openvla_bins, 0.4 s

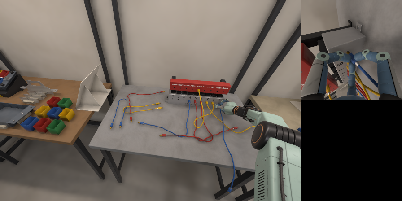R 525 35 942, -21 -19 96, -52 85 5, 12, tips 0 -10 129, 14 8 132, -14 8 132. Base. Camera 1565, 0 -75 -66

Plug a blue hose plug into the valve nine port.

128 125 128 150 142 137 1 128 127 130 128 128 129 128 129 129 128 128 128
